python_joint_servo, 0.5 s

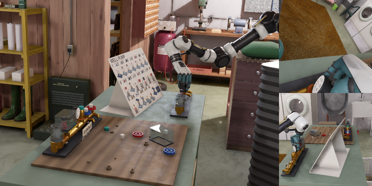R joints 34 34 77 68 -108 -75, 468 -402 988, 0 0 -100, 16 99 0, 30, tips 15 14 125, 15 75 126, 7 44 74, -10 41 66, -21 39 59. Torso joints 446. Base. Camera 1891 808 1482, -65 -71 -28, -75 66 4
arm.servo_j([0.600, 0.595, 1.336, 1.179, -1.890, -1.314])
arm.gripper.move(0.030)
arm.move_thumb(0.015, 0.014, 0.125)
arm.move_index(0.015, 0.075, 0.126)
arm.move_middle(0.007, 0.044, 0.074)
arm.move_ring(-0.010, 0.041, 0.066)
arm.move_little(-0.021, 0.039, 0.059)
torso.move(0.446)
base.move(0.000, 0.000, 0.000)

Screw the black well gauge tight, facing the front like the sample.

arm.servo_j([0.225, 0.696, 1.806, 0.905, -1.370, -0.311])
arm.gripper.move(0.011)
arm.move_thumb(0.018, 0.050, 0.115)
arm.move_index(0.020, 0.042, 0.115)
arm.move_middle(0.007, 0.044, 0.069)
arm.move_ring(-0.010, 0.041, 0.061)
arm.move_little(-0.020, 0.039, 0.056)
